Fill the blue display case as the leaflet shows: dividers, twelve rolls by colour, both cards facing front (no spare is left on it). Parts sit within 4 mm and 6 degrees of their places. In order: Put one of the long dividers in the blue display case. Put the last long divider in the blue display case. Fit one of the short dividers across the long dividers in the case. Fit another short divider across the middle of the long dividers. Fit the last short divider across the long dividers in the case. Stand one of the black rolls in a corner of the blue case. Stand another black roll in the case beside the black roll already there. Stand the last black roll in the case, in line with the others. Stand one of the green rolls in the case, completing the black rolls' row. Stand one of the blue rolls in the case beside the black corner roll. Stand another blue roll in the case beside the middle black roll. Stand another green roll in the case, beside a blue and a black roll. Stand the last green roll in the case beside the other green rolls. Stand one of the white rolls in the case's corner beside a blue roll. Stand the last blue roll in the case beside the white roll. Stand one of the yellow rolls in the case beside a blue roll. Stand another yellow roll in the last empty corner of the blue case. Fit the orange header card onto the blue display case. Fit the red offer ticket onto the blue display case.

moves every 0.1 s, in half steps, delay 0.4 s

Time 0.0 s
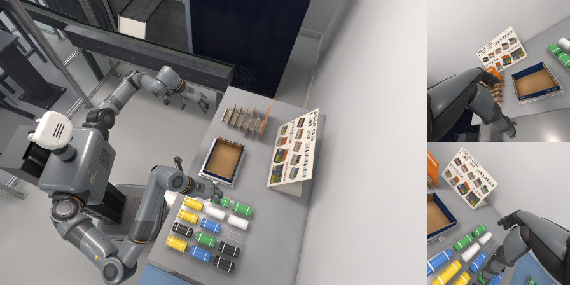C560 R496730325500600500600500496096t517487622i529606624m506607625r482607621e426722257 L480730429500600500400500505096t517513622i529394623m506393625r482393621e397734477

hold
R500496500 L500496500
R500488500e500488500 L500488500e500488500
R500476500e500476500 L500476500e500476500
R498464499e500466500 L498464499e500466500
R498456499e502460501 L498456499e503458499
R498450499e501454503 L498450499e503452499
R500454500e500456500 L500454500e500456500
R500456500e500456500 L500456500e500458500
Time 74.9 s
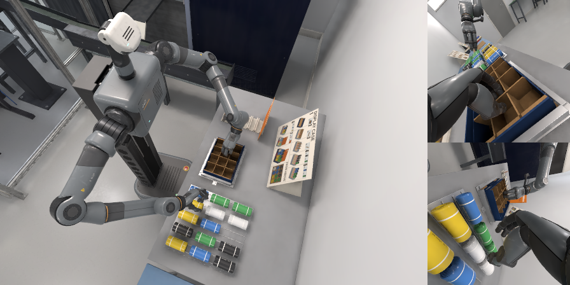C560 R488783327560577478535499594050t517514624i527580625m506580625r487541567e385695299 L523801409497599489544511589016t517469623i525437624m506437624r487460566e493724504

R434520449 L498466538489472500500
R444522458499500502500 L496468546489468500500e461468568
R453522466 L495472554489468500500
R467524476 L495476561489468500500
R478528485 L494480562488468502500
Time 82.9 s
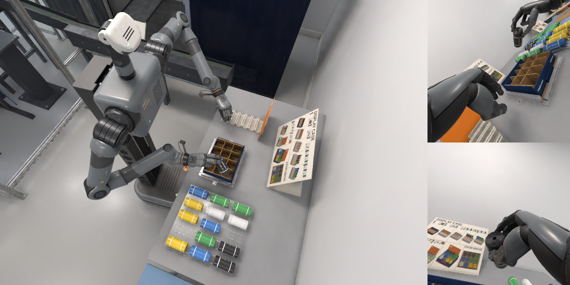C560 R509762379589545510545421459040t517519624i526576625m506574624r486543556e380743333 L520784454522591464453543577020t517471623i525435624m506435624r487460566e455695544

R539504553533512514500e548522563
R538506550531512515500e561516542
R536508545530512517500e570514524
R533510541531512519500e574510515
R532512539530510521500e575504513
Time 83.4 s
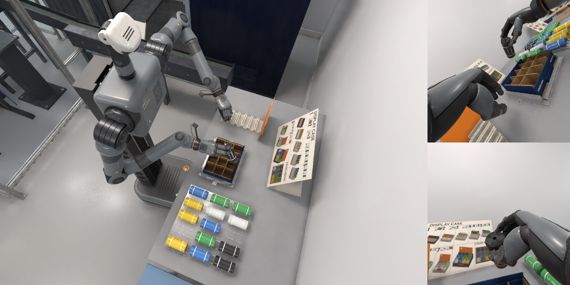C560 R521763395586549515544443431040t517519624i526576625m506574624r486543556e391754354 L520784454522590464453543577020t517471623i525435624m506435624r487460566e455695544

R530514534528510522500e573500510
R526518526527510524500e567498510
R523520522527510524500e549496524
R520522519521508522500
R518524514516506519500
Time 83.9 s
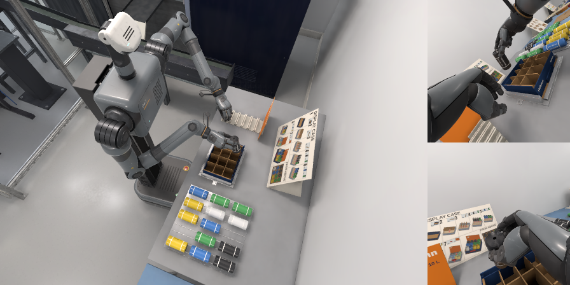C560 R530766407579558521542473413040t517519624i526576625m506574624r486543556e410758362 L520784454522590464453543577020t517471623i525435624m506435624r487460566e454695544

R510524506510502513500
R504522502505500504500
R499516497
R498508499
R498504499
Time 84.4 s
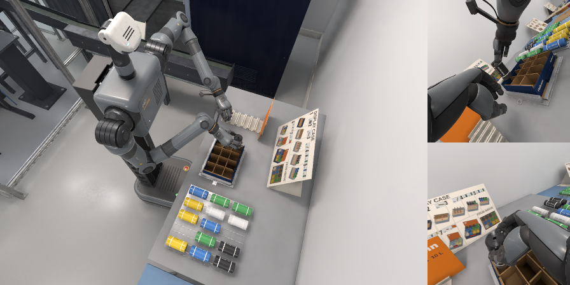C560 R536773413568568527538500407040t517519624i526576625m506574624r486543556e422757369 L520784454522590464453543577020t517471623i525435624m506435624r487460566e454695544

hold
hold
hold
R504502495498502499500
R510508491496502498500
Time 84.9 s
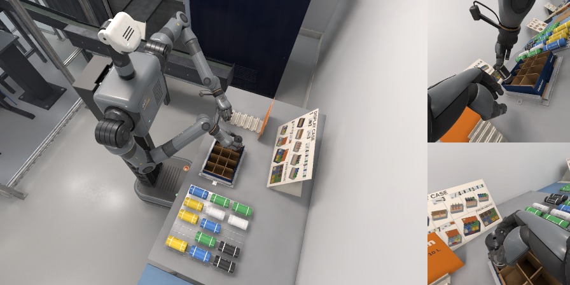C560 R536776412567568528538501407040t517519624i526576625m506574624r486543556e422757369 L520784454522590464453543577020t517471623i525435624m506435624r487460566e454695544

R507512492496502498500
R503514497
R499518502
R497524501
R496536498
R496544498
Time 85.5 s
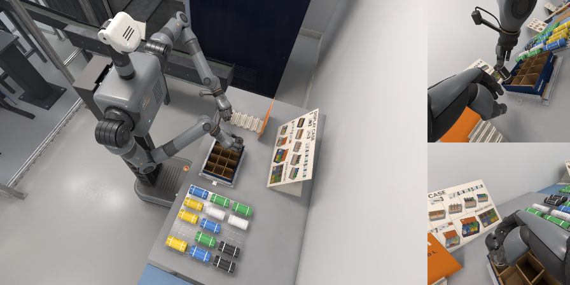C560 R537778411568568526537499407040t517519624i526576625m506574624r486543556e422757369 L520784454522590463453543577020t517471623i525435624m506435624r487460566e454695544

R496542498
R498534499t502527493i499486497m500487496
R498524499t501509499i500495500m500495499
R500512500t500499500i500501500m500501500
Rm500501500
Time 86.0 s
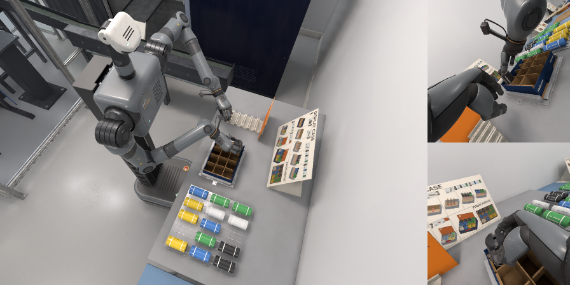C560 R537787411568568526536498407040t517519624i526576625m506574624r486543556e422757369 L520784454522590464453543577020t517471623i525435624m506435624r487460566e454695544

R500500500t500499500i500502500m500502500
hold
Ri500501500
Rt501496500i500504500m500504500
R498502499r500499505
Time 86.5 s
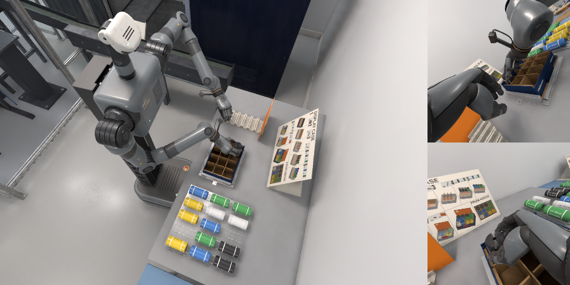C560 R537792411569568526537498407044t517516624i526578625m506576625r486543556e422757369 L520784454522590464453543577020t517471623i525435624m506435624r487460566e454695544

Rt500497500i500501500
R500498500r500499505
R500488500t500501500r500499505
R500472496498496499500r500499505
R497460490495492496500r500499504
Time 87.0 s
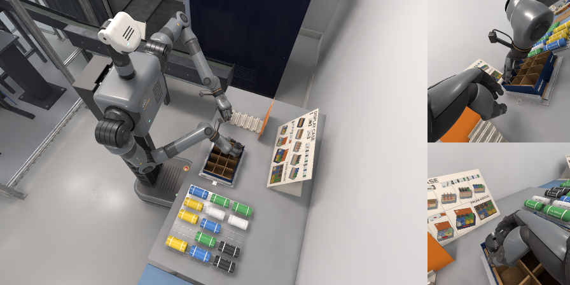C560 R536792411569568526536498407052t517513624i527582625m506580625r487542558e422757369 L520784454522590463453543577020t517471623i525435624m506435624r487460566e454695544

R498456484489484489500
R496458477483476484500
R494462467478474485500r500500501
R494466461476474484500e490492423
R494470457476476486500e491486421
